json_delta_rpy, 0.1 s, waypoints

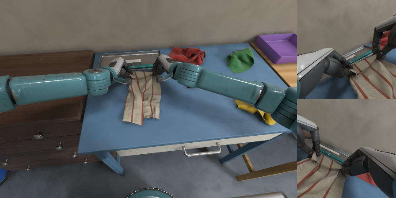R 642 -83 820, 32 38 -87, 94 0 35, 0, tips 15 41 125, 23 51 126, 4 47 125. L 642 35 819, 32 -38 -87, -94 0 -35, 0, tips 16 -41 125, 25 -49 125, 4 -45 125. Base. Head -6 54. Camera 179 -7 1261, 58 -6 -81, -10 -99 0

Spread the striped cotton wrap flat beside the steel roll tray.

{"right": {"position": {"x": 7.4, "y": -0.9, "z": -10.0}, "rotation": {"roll": 0.0, "pitch": 0.4, "yaw": -0.1}, "thumb": {"thumb_x": 1.9, "thumb_y": 19.2, "thumb_z": -7.3}, "index": {"index_x": -3.8, "index_y": -11.6, "index_z": -5.0}, "middle": {"middle_x": 1.2, "middle_y": -5.2, "middle_z": -3.2}}, "left": {"position": {"x": 7.4, "y": 1.2, "z": -10.1}, "rotation": {"roll": 0.0, "pitch": 1.1, "yaw": 0.0}, "grip": 0.01, "thumb": {"thumb_x": 1.8, "thumb_y": -17.9, "thumb_z": -6.9}, "index": {"index_x": -5.8, "index_y": 11.7, "index_z": -4.7}, "middle": {"middle_x": 1.2, "middle_y": 4.5, "middle_z": -2.0}}, "base": {"forward": -0.3, "left": 0.2, "turn_left": 0.0}, "head": {"pan": 0.3, "tilt": 0.0}}
